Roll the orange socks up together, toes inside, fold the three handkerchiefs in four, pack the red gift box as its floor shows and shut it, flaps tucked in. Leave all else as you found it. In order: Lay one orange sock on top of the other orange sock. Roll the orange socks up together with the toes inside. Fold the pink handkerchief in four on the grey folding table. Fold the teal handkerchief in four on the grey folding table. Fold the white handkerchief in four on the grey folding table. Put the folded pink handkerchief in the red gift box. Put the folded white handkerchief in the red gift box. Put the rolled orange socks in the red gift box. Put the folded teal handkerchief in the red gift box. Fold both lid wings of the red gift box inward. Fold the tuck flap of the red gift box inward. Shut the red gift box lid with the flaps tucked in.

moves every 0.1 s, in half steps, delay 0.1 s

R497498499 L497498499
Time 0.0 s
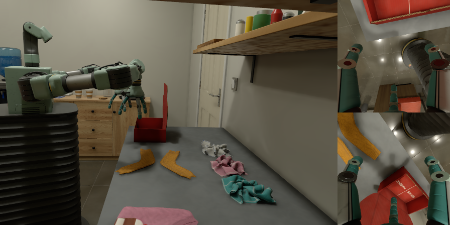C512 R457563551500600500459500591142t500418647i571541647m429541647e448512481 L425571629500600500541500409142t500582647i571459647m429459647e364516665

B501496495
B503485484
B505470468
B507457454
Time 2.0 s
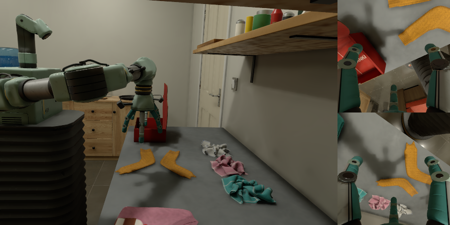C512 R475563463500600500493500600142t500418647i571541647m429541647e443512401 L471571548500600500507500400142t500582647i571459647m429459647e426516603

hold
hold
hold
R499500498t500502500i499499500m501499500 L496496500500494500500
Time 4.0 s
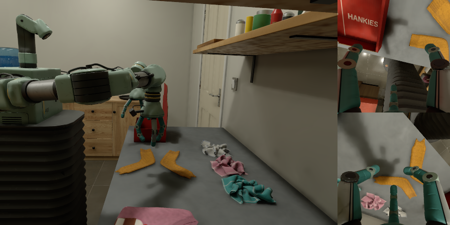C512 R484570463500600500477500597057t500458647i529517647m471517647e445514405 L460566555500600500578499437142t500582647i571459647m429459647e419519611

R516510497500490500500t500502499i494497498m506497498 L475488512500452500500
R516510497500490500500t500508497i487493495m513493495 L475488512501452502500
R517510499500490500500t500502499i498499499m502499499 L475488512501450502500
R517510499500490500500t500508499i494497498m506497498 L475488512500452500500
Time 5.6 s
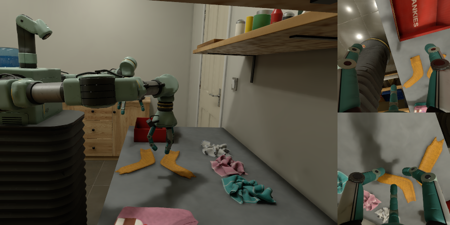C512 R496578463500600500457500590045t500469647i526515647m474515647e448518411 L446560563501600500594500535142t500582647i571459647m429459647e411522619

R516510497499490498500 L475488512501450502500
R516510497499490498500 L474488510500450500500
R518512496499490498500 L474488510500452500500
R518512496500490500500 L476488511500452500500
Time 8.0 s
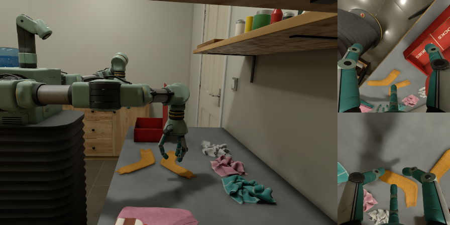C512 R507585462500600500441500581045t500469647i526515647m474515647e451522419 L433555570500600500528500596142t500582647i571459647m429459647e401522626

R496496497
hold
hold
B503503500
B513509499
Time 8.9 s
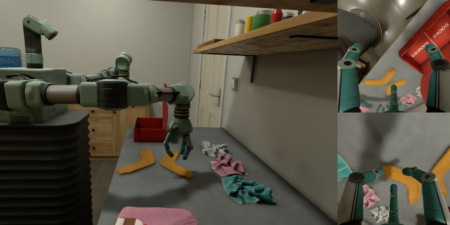C512 R514585468500600500442500581045t500469647i526515647m474515647e458522426 L441554575501600500528500596142t500582647i571459647m429459647e409522632

hold
hold
hold
hold
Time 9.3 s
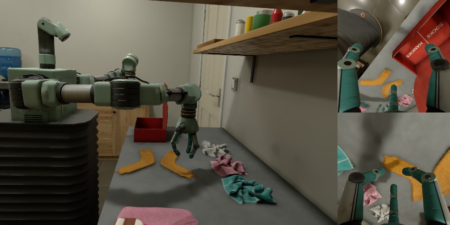C512 R518585471500600500442500581045t500469647i526515647m474515647e462521427 L445555579500600500528500596142t500582647i571459647m429459647e413522636

hold
hold
hold
hold
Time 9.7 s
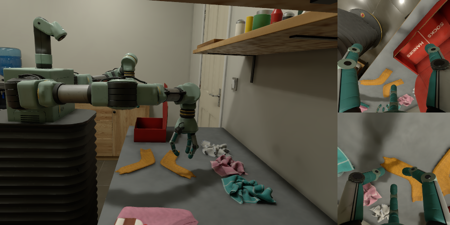C512 R518585471500600500442500581045t500469647i526515647m474515647e462522428 L445555579500600500528500596142t500582647i571459647m429459647e413522635

hold
L496496495
hold
hold
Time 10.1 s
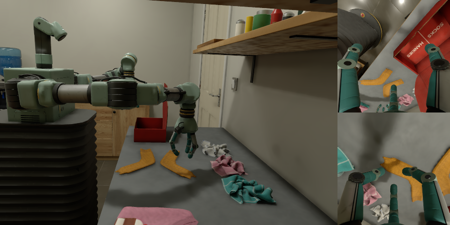C512 R518585471500600500442500581045t500469647i526515647m474515647e462522428 L444555579500600500528500596142t500582647i571459647m429459647e413522636

R502504499
R505512496500498500500
R509524496
R511534495500496500500
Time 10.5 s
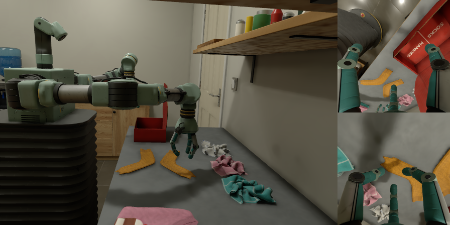C512 R518585471500600500442500581045t500469647i526515647m474515647e462522428 L445555579500600500528500596142t500582647i571459647m429459647e413522635

R512546497
R509552496
R505554497
R501550497
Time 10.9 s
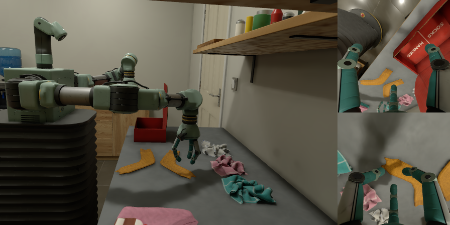C512 R520591471500600500440500580045t500469647i526515647m474515647e462526431 L445555579500600500528500596142t500582647i571459647m429459647e413522635

R499542498
R497532499
R497520499
hold
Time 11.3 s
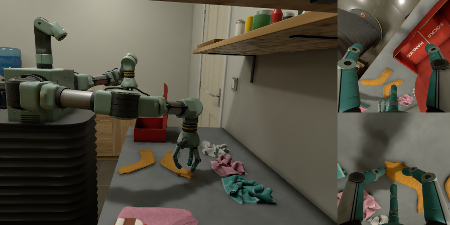C512 R521599470500600500440500580045t500469647i526515647m474515647e463531432 L445555579500600500528500596142t500582647i571459647m429459647e413522635

hold
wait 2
R496498497
R496500497
R496502497
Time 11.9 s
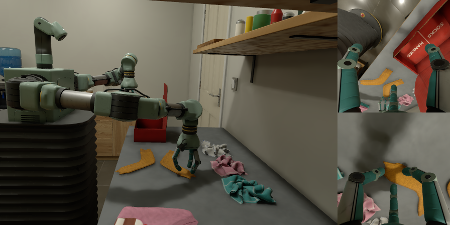C512 R521601471500600500440500580045t500469647i526515647m474515647e463532432 L445555579500600500528500596142t500582647i571459647m429459647e413522635

R496504497
R497504499
R497504499
R497504499
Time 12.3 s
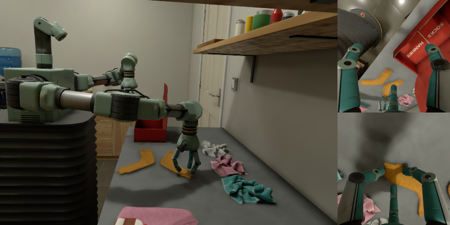C512 R521602470500600500440500580045t500469647i526515647m474515647e463532432 L445555579500600500528500596142t500582647i571459647m429459647e413522635

R496504497
R496506497
R496506497
R496506497
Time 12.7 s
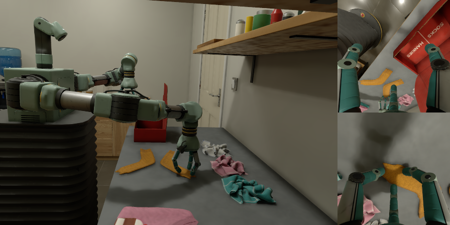C512 R521603471500600500440500580045t500469647i526515647m474515647e462533432 L445555579500600500528500596142t500582647i571459647m429459647e413522635

R497504499
R497504499
R497504499
R496506497
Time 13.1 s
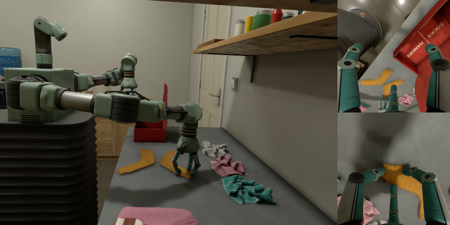C512 R521604471500600500440500580045t500469647i526515647m474515647e462534432 L445555579500600500528500596142t500582647i571459647m429459647e413522635

R496506497502498499500
R496506497
R496504497
R497504499500500500500
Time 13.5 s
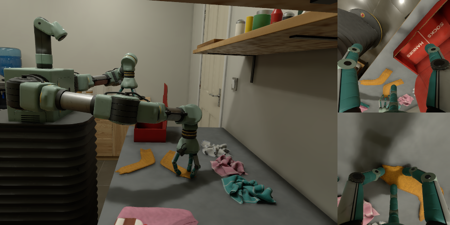C512 R521605470500600500440500580045t500469647i526515647m474515647e462535432 L445555579500600500528500596142t500582647i571459647m429459647e413522635

R497504499
R497504499
R496506497
hold
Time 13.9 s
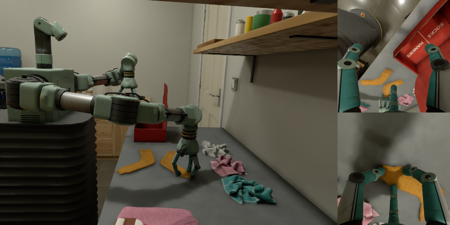C512 R521606470500600500440500580045t500469647i527515647m474515647e462535432 L445555579500600500528500596142t500582647i571459647m429459647e413522635

R497498499
Rm499501500
hold
Ri501501500
R496498497
hold
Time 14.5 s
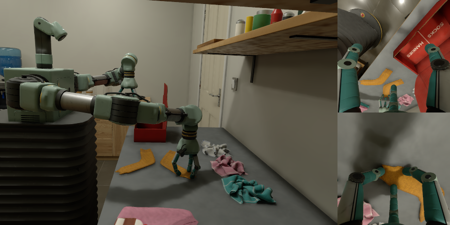C512 R521606471500600500440500580046t500469647i527515647m474515646e462535432 L445555579500600500528500596142t500582647i571459647m429459647e413522635

Rt500501500i500501500
Rt500506500i496498500m504498500
R497500499
R497502499t500506500
Rt500506500i496497500m504497500
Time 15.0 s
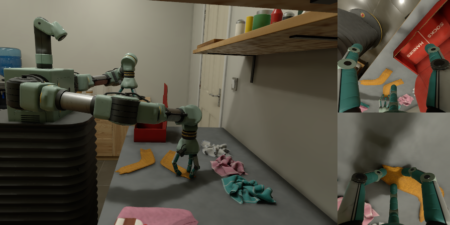C512 R521606470500600500440500580039t500474647i524514647m476514647e462535432 L445555579500600500528500596142t500582647i571459647m429459647e413522635

Rt500506500i496497500m504498500
R496504497t500506500i496498500m504498500
Rt500506500i495498500m504498500
Rt500506500i496498500m504498500
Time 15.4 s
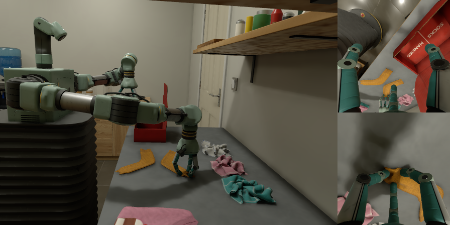C512 R521606471500600500440500580029t500481647i521512647m479512647e462535432 L445555579500600500528500596142t500582647i571459647m429459647e413522635

Rt500506500i495498500m504498500
Rt500506500i495497500m505497500
Rt500506500i495497500
Rt500506500i495497500m505497500
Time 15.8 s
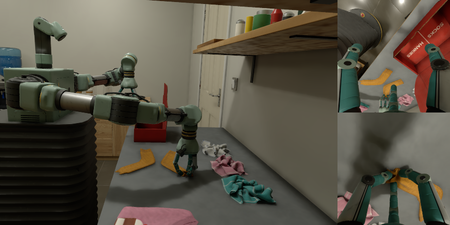C512 R521606471500600500440500580019t500489647i518510647m482510647e462535432 L445555579500600500528500596142t500582647i571459647m429459647e413522635

R498504496t500506500i495497500m505497500
Rt500506500i499499500m505497500
R498502496t500506499m505497499
Rt500506499i500500499m506497499
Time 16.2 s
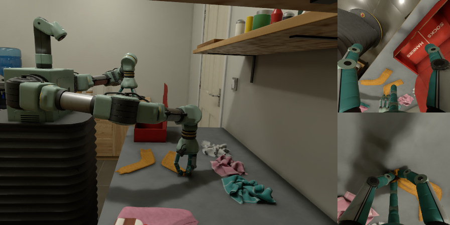C512 R521606471500600500440500580010t500495648i516509647m486508647e462535432 L445555579500600500528500596142t500582647i571459647m429459647e413522635

R498504496m506497499
Rt500506496i492495496m507495496
Rt500515491i481489490m518489489
R496504495t500522485i473484482m527483480
R496502495t500523484i473484481m528482478
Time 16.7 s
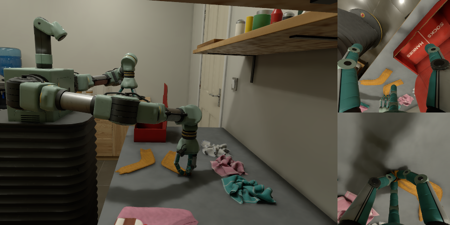C512 R521606471500600500440500580005t500497647i513508646m488508647e462535432 L445555579500600500528500596142t500582647i571459647m429459647e413522635

hold
hold
R496504497
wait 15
R496490500
R492480502
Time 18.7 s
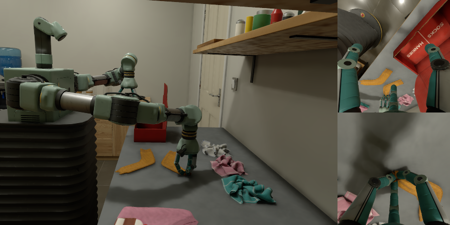C512 R521606471500600500440500580004t500498647i512508646m489508647e462535432 L445555579500600500528500596142t500582647i571459647m429459647e413522635

R487464506
R484446512
R480432518
R478422524
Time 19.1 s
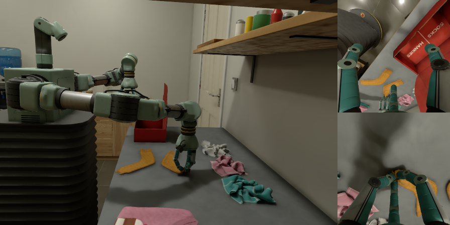C512 R520601472500600500440500580004t500498647i512508646m489508647e462533431 L445555579500600500528500596142t500582647i571459647m429459647e413522635

R477418526500498500500
R476416529500496500500
R474416530501492502500
R473418532501488502500
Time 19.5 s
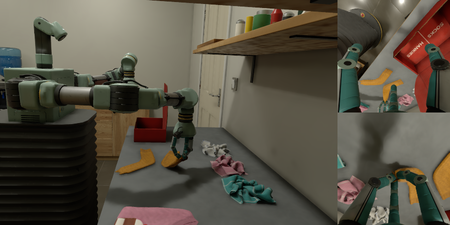C512 R517589476500600500439500579004t500498647i512508646m489508647e462525431 L445555579500600500528500596142t500582647i571459647m429459647e413522635

R471418533500482500500
R472420535500480500500
R472420535500476500500
R471420538501476502500
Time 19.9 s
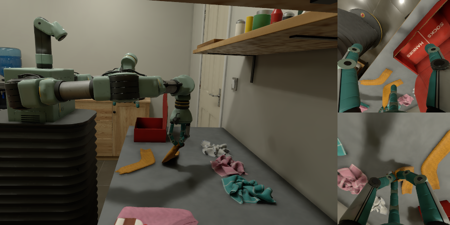C512 R513578481500600500433500574004t500498647i512508646m489508647e462517432 L445555579500600500528500596142t500582647i571459647m429459647e413522635

R471422538501474502500
R471422538500472500500
R471422538500470500500
R471420538500468500500
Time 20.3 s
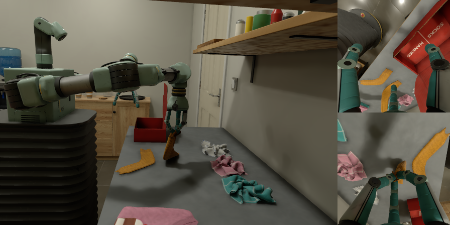C512 R509566487499600500424500565004t500498647i512508646m489508647e461509435 L445555579500600500528500596142t500582647i571459647m429459647e413522635

R473420537500468500500
R473422537500466500500
R475424536500464500500
R476426533500462500500
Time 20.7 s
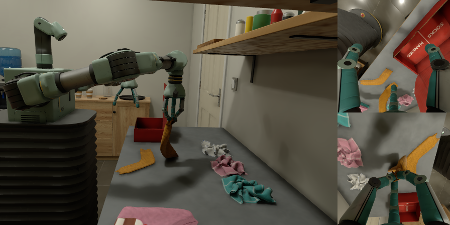C512 R505553494500600500413500549004t500498647i512508646m489508647e460501440 L445555579500600500528500596142t500582647i571459647m429459647e413522635

R476428533500462500500
R477432531500462500500
R477436531502462499500
R478442528502460499500
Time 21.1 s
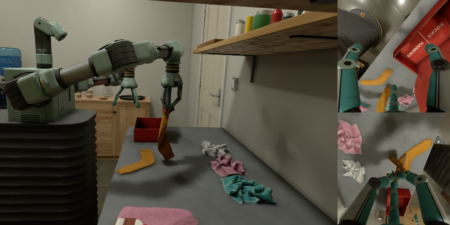C512 R502542500500600499405500530004t500498647i512509646m489508647e458493445 L445555579500600500528500596142t500582647i571459647m429459647e413522635

R478448528500460500500
R478452528500460500500
R476460529500462500500
R475466527500462500500
